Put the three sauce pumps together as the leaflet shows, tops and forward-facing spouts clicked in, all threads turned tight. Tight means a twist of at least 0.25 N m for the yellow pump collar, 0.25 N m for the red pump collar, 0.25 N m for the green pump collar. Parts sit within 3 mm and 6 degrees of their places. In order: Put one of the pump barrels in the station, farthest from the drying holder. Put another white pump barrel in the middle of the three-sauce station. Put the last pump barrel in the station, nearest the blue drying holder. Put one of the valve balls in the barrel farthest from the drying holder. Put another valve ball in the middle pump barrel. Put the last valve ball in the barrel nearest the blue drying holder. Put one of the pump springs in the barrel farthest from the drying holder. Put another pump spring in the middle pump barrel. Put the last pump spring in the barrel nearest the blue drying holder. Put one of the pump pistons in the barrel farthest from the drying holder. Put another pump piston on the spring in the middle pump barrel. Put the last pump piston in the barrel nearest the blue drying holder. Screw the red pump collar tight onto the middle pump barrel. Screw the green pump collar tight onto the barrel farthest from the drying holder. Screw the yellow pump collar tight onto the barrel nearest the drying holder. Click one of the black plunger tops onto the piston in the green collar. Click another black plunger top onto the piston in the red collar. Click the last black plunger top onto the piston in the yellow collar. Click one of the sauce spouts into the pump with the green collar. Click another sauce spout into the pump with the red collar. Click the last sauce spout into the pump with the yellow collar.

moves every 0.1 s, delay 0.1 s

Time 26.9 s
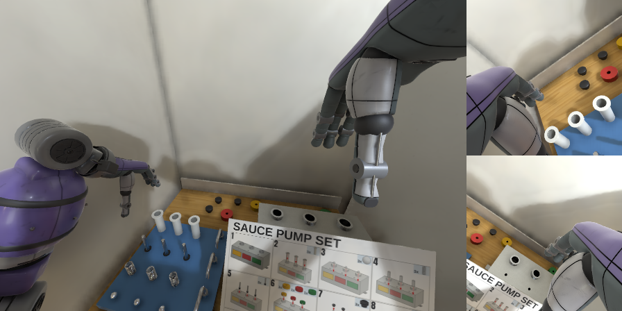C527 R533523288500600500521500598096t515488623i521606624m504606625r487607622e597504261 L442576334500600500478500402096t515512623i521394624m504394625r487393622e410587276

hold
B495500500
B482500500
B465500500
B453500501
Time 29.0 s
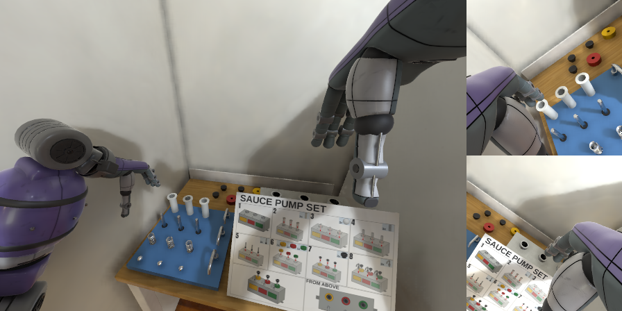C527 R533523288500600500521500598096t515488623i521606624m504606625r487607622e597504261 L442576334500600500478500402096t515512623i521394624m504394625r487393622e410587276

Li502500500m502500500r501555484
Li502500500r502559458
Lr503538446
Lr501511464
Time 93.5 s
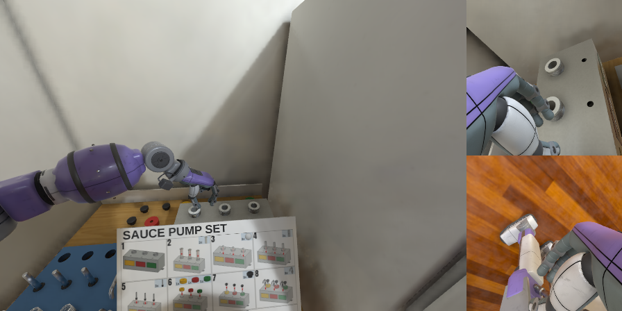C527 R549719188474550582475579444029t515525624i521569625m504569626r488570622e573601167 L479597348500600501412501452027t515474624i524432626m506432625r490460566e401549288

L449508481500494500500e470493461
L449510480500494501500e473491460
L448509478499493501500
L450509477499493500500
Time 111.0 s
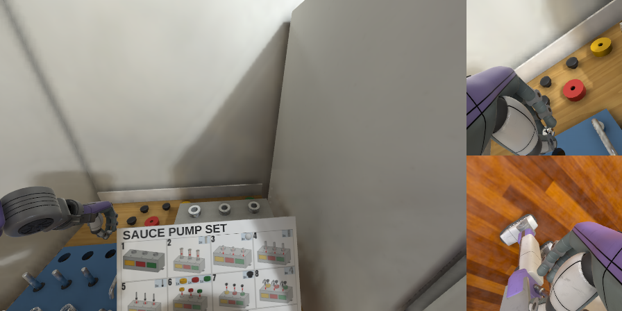C527 R549719188474551582475579444029t515525624i521569625m504569626r488570622e573601168 L412608334500600500510500401007t514466624i524444625m506445625r489457555e377538247

L549490525501508500500
L550491523500509500500
L551492521500509500500e518513540
L551492520500508500500
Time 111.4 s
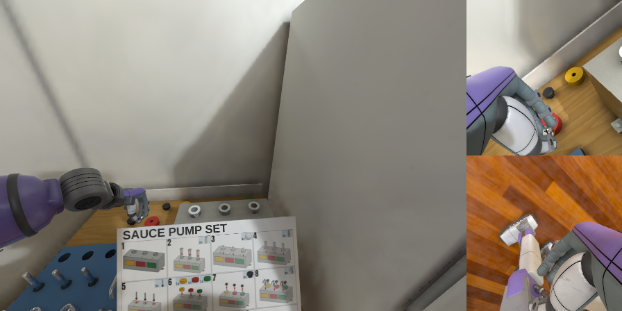C527 R549719188474551582475579444029t515525624i521569625m504569626r488570622e573601168 L432604344500600500499500400007t514466624i524444625m506445625r489457555e382545263

L552493519501507500500
L552496517500507499500
L548498515500507500500
L543502513500506500500
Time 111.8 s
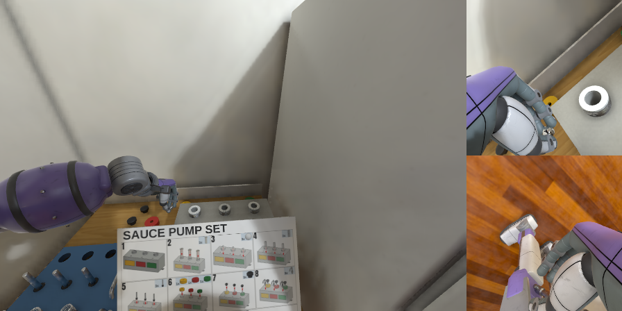C527 R549719188474551582475579444029t515525624i521569625m504569626r488570622e573601168 L454601351500600500488500401007t514466624i524444625m506445625r489457555e392550278

L532508509501504500500
L522513506501503500500e513505513
L511513502i498509497m500505498
L504509501
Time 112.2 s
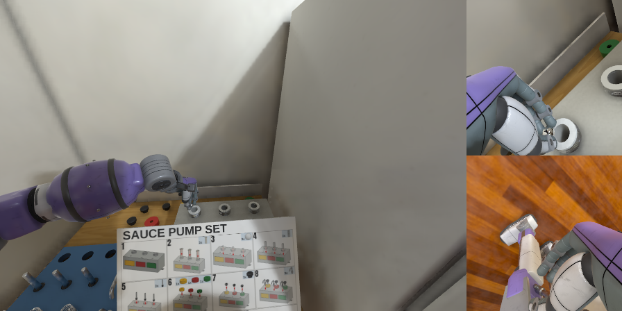C527 R549719188474551582475579444029t515525624i521569625m504569626r488570622e573601168 L468604355500600500481500402007t514466624i524444625m506445625r489457555e401554288

L501505500
L500503500
hold
hold
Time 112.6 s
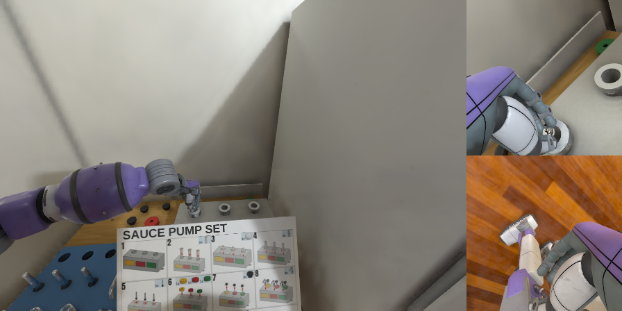C527 R549719188474551582475579444029t515525624i521569625m504569626r488570622e573600167 L470606355500600501480501402007t514466624i524444625m506444625r489457555e402555288

hold
hold
L500499500499500500500t501493498i499505498m500503499
Lt501500500i500501500m500501500
L500498500t500501500i500499500m500499500
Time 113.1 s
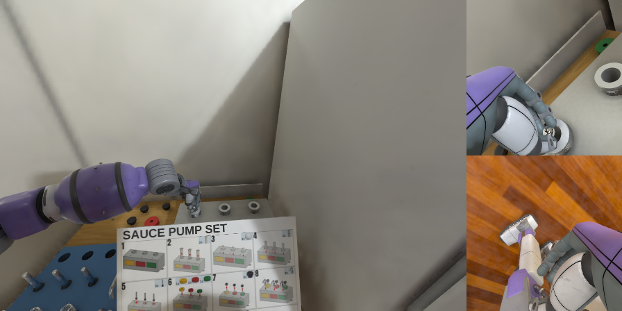C527 R549719188474551582475579444029t515525624i521569625m504569626r488570622e573601167 L469606355500600500480500402008t514467624i524444625m506444625r489457555e402555288

L500498500t500501500i500498500m500498500
L500494500t500501500i500498500m500497500
L499488499t500502500i500497500m500497500
L495479496500501500500t500508500i500491500m500490500r500502504
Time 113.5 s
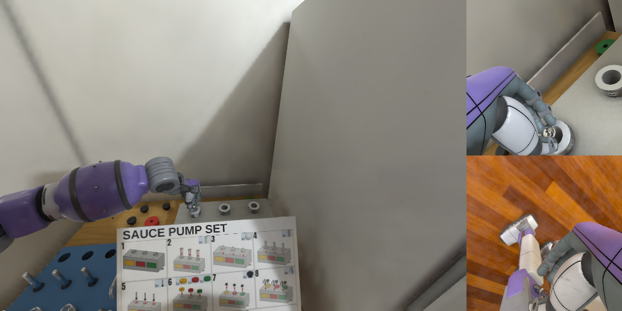C527 R549719188474551582475579444029t515525624i521569625m504569626r488570622e573601167 L469604355500600500480500402013t514469625i524441626m506442625r489457555e402554288

L489474490500503500500t500511500i500487500m500487500r501503506
L479478481500505500500t500508500m500489500r501502507
L470486473500507500500r500501506
L463495467500508500500i499498500r500500504
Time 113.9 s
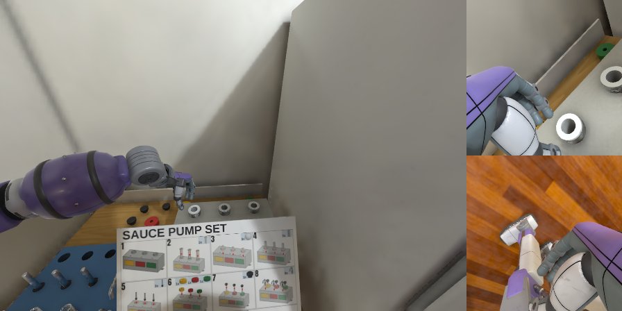C527 R549719188474551582475579444029t515525624i521569625m504569626r488570622e573601167 L463595350500600500475500403035t514479625i524429626m506429625r490460562e396550284

L460502465500508500500t501500500r500500503
L459507463499509499500
L459510463499509499500
L459511464499509500500
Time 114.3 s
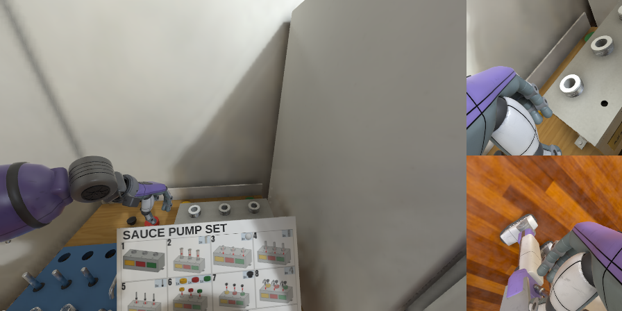C527 R549719188474550582475579444029t515525624i521569625m504569626r488570622e573601167 L446596335500600500464500407036t515479625i523428626m506428625r490460566e383545265

L460511465499509500500
L460512465500509500500e492480450
L460512464500509500500e496481451
L461513465500508500500e500483457
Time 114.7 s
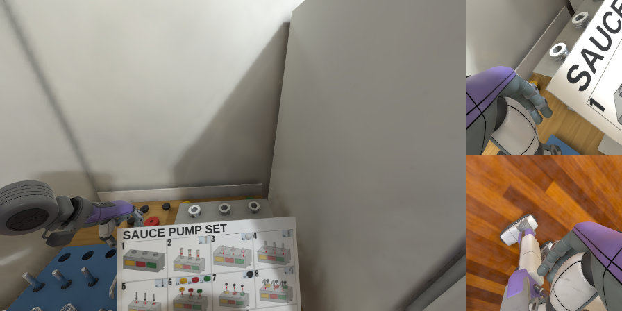C527 R549719188474550582475579444029t515525624i521569625m504569626r488570622e573601168 L429601321500600501452501412036t515479625i523428626m506428625r490460566e377536242

L461516465499508500500e502486461
L461518466499508500500e503491465
L462523467499509500500
L466528470500508500500
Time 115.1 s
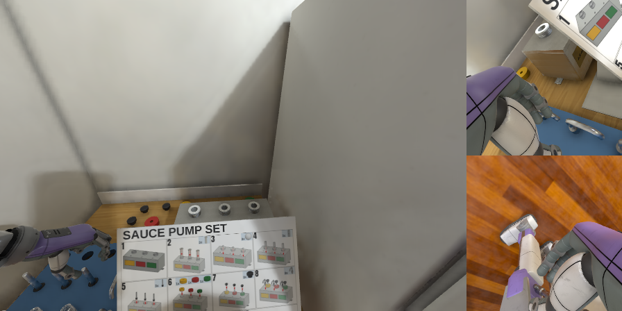C527 R549719188474551582475579444029t515525624i521569625m504569626r488570622e573601168 L413608306500600500442500418036t515479625i523428626m506428625r490460566e377530225

L470533473500507500500
L476537479500506500500
L483538485500504501500
L492532493500502501500
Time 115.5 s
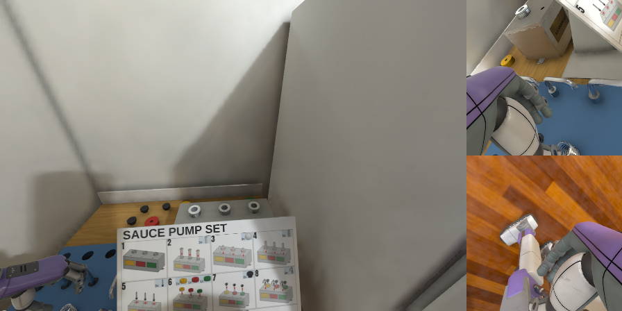C527 R549719188474551582475579444029t515525624i521569625m504569626r488570622e573601168 L401622297501600500435501424036t515479625i523428626m506428625r490460566e377534218

L497528497
L499519500
L499512499
L500505500
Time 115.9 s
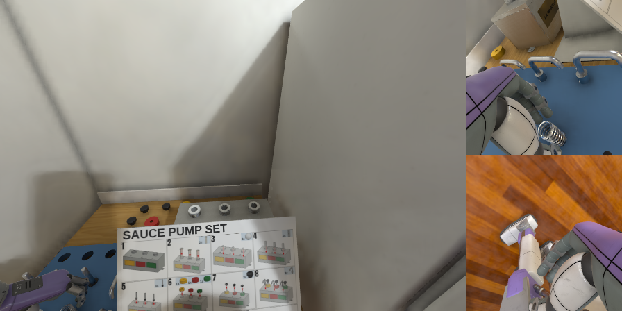C527 R549719188474551582475579444029t515525624i521569625m504569626r488570622e573601168 L399632295500600500434500425036t515479625i523428626m506428625r490460566e377539221

hold
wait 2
Lt500494500i500506500m500506500
Lt500488500i500512500m500511500
Lt500488500i500512500m500512500
